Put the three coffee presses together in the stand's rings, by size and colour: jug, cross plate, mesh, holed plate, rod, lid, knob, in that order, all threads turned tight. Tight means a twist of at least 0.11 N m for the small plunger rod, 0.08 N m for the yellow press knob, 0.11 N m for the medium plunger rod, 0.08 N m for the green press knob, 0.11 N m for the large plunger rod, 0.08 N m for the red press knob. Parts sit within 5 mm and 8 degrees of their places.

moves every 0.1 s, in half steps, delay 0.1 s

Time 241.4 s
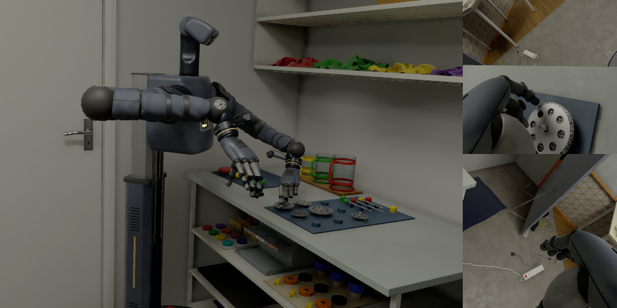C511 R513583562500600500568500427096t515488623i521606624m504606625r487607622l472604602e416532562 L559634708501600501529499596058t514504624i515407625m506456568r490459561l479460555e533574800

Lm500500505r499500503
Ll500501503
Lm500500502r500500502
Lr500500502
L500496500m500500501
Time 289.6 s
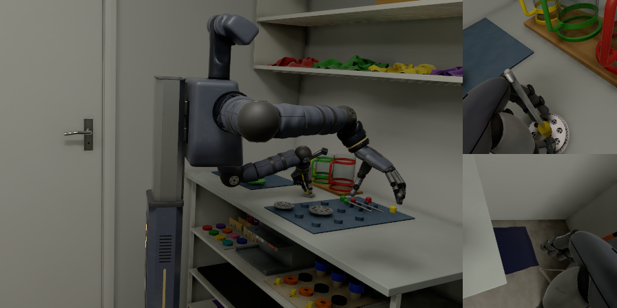C511 R600583558500600500596500471096t515488623i521606624m504606625r487607622l472604602e517532510 L592635770534594507522500403026t515473625i524432625m506433625r490460566l479461559e506614725

Lt500495500i500504500m500505500
L498500500t500500499i499500500m500501499
Lt501490496i499503498m500505497r500500499l500500499
Lt502480492i498509497m500510495r500500497l500500497
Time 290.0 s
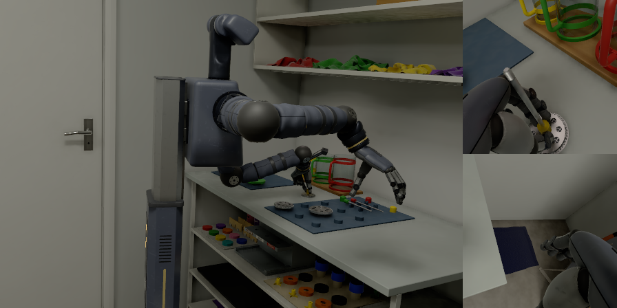C511 R600582558500600500596500471096t515488623i521606624m504606625r487607622l472604602e517532510 L592635770534594507522500403013t515467624i524439625m506440625r490460566l479461559e506614725

Lt503473489i498513496m499513494
L500500500i498512496m499513494r500500497
L500504500t503476490r500500497l501499498
L502508500500506500500t502484494i499507497m500510495l501499498
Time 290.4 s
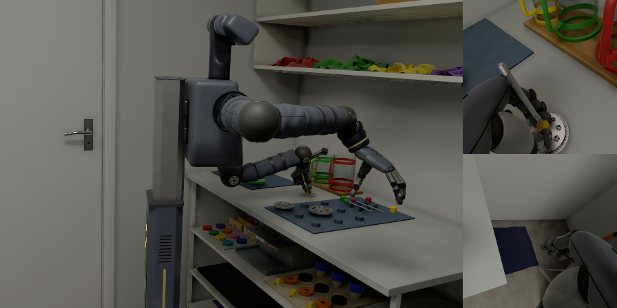C511 R600583558500600500596500471096t515488623i521606624m504606625r487607622l472604602e517532510 L592635770534594507522500403008t515464623i524441625m505440625r490460562l479461556e505614726

L500508502500536500500i499508497r500500497l501499498e460500532
L501506504500570500500t502480492i498509497m500511495r500500497l500500498e430494560
L499506506500588500500t501477490i498510496m500512495l500500498
L499506506498592500500t501476490r500499498l500500498
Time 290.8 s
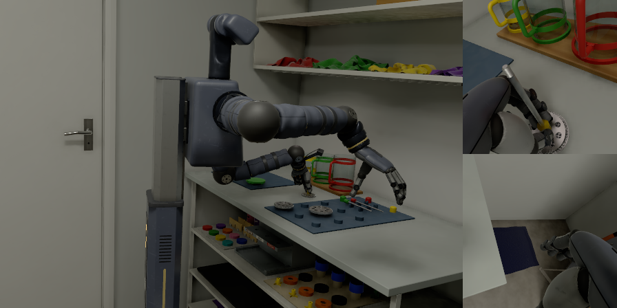C511 R600583558500600500596500471096t515488623i521606624m504606625r487607622l472604602e517532510 L593636770534594496488501401008t516464624i524442625m505441624r491460559l479460554e498613732

L501506506498590500500l500499498
L503506503500590500500r499499498
L504506501500592500500
L504506501498592500500
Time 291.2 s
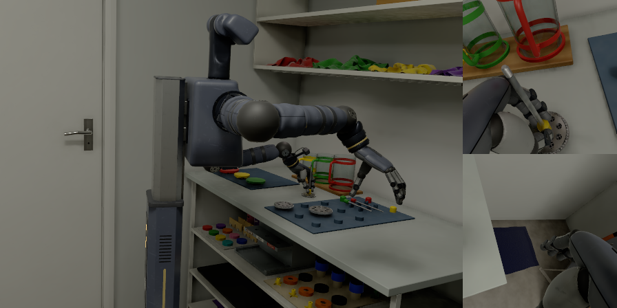C511 R600583558500600500596500471096t515488623i521606624m504606625r487607622l472604602e517532510 L593636770524594476428500430008t516464624i524442624m505441624r490459557l479459551e485605750

L503506505498590500500t500476490r500498499
L503506505498588500500
L505506503498590500500e572472516
L506506501500590500500
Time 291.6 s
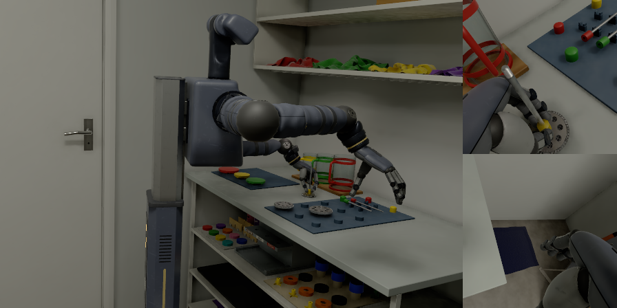C511 R600583558500600500596500471096t515488623i521606624m504606625r487607622l472604602e517532510 L593636770503594466401499490008t516464624i524442624m505441624r490457556l478459551e489592764

L506506499500590500500
L505506497498586500500
L503504497498554500500t499477490l500499500
L501504498500520500500
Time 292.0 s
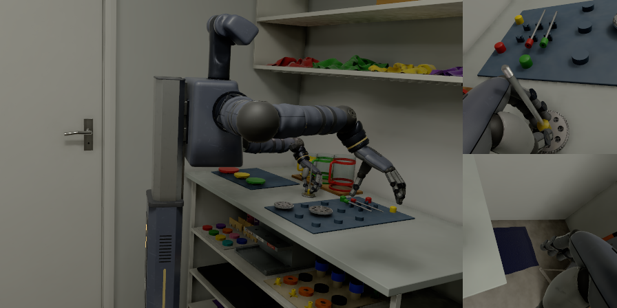C511 R600582558500600500596500471096t515488623i521606624m504606625r487607622l472604602e517532510 L593636770483594470413500550008t516464623i524442624m505441624r490457556l478459551e511585763

hold
hold
L498502500t499483493i498508497m500509496
L498500500t500494498i499503499m500503499
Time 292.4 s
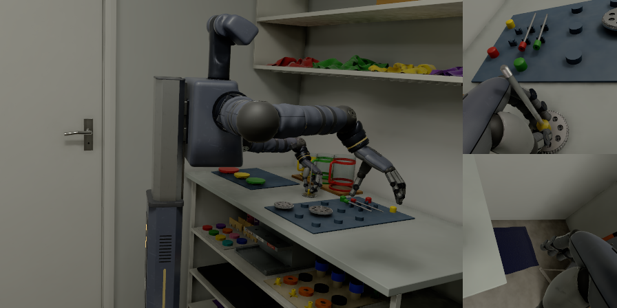C511 R600582558500600500596500471096t515488623i521606624m504606625r487607622l472604602e517532510 L593636770483594471415500553008t515464623i524442624m505441625r490457556l478458551e515584763

Lt501501500i500499500m500499500
L498498500498494500500t501502500i500498500m500498500
L498500500500464500500t500503500i500497500m500496500
L496500501500430502500t500504500i500496500m500496500
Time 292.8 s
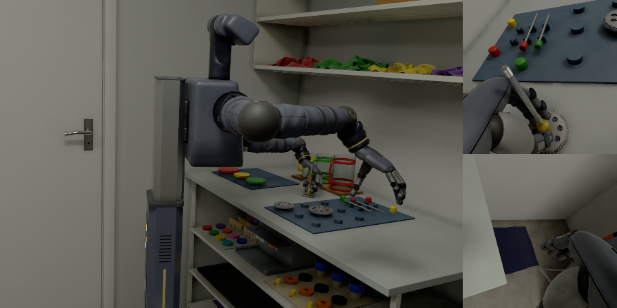C511 R600583558500600500596500471096t515488623i521606624m504606625r487607622l472604602e517532510 L593635770484594470412500548012t515466624i524439625m505439625r490457556l478458551e514584763

L494498499500414500500t500509500i500491500m501492500r500502504l501502503
L494498499500410498500t500508501r500501504l500501503
L497498497498412499500i500496501r500502507l500501504e420526490
L499498494498414500500m501499501l500501502e446544463
